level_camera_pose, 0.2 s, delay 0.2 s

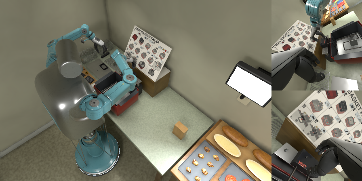R -60 1087 1098, 8 99 -10, 78 0 63, 58, tips 15 10 124, 21 84 125, 4 83 125. L -304 1007 1223, 0 100 0, -99 0 15, 34, tips 15 -22 125, 21 -71 126, 4 -71 125. Base. Camera 2139, -1 78 62, 100 1 0
R485772524508599490578500563058t500500500i500500500m500500500 L424752556500600500401500515034t500500500i500500500m500500500 B500500500

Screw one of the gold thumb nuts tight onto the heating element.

R486770522507599491576501565059 L422753556500600500400500509041t501504500i500496500m500496501
